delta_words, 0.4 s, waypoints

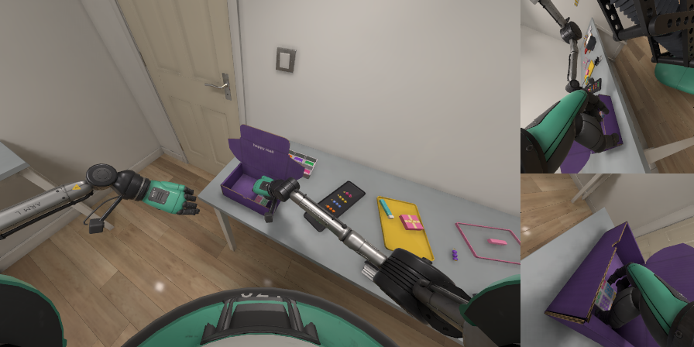R 19 622 416, 18 93 33, -87 0 49, 33, tips 15 14 124, 15 79 125, 6 45 62, -10 43 56, -22 42 51. L -222 472 271, 16 90 40, -94 2 34, 26, tips 15 -18 125, 15 -76 125, 6 -43 74, -10 -40 66, -21 -39 60. Base. Head 0 48. Camera 640, 0 75 66, 100 0 0

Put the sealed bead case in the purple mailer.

R up 5 tipaway 0 open 3t500497500i500501500m500500500r500500500l500500500 L right 0 tipaway 0 open 1t500500500i500500500m500500499r500500500l500500500 B500500500
